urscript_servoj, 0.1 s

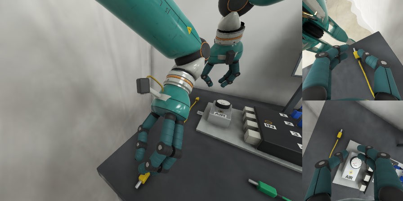R joints 94 55 -90 90 -108 75 -23, 579 -240 116, 33 -24 -91, -15 -97 20, 22, tips 0 -20 145, 12 19 147, -12 19 147. L joints 104 7 -113 64 -44 96 87, 322 11 55, -56 42 -71, 80 50 -34, 22, tips 0 20 145, 12 -19 147, -12 -19 146. Torso joints 484. Base. Head 0 29. Camera 199 0 247, 88 0 -48, 0 -100 0
servoj([1.6387, 0.9544, -1.5706, 1.5717, -1.8781, 1.3171, -0.4079]) # right
rq_move(210) # right
set_thumb([0.000, -0.020, 0.145]) # right
set_index([0.012, 0.019, 0.147]) # right
set_middle([-0.012, 0.019, 0.147]) # right
servoj([1.8215, 0.1300, -1.9726, 1.1088, -0.7680, 1.6684, 1.5172]) # left
rq_move(210) # left
set_thumb([0.000, 0.020, 0.145]) # left
set_index([0.012, -0.019, 0.147]) # left
set_middle([-0.012, -0.019, 0.146]) # left
set_torso([0.484])
set_base([0.000, 0.000, 0.0000])
set_head([0.0014, 0.5000])

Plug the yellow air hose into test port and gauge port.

rq_move(211) # right
set_thumb([0.000, -0.019, 0.145]) # right
set_middle([-0.012, 0.019, 0.146]) # right
servoj([1.8098, 0.1225, -1.9768, 1.0943, -0.7746, 1.6648, 1.5109]) # left
rq_move(209) # left
set_middle([-0.012, -0.020, 0.146]) # left
